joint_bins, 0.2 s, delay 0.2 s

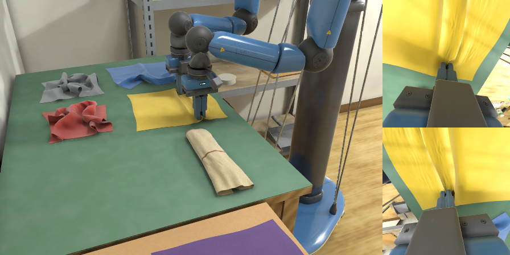R joints -22 -1 107 0 -105 -65, 401 -85 814, 1 0 -100, 100 -5 1, 2. L joints -19 0 106 0 -106 -74, 411 99 814, 0 0 -100, -100 5 0, 6. Torso joints 687. Base. Camera 767 962 1312, -31 -81 -50, -93 36 -2

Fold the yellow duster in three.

128 128 128 128 128 128 0 127 129 129 128 127 129 20 128 128 128 128
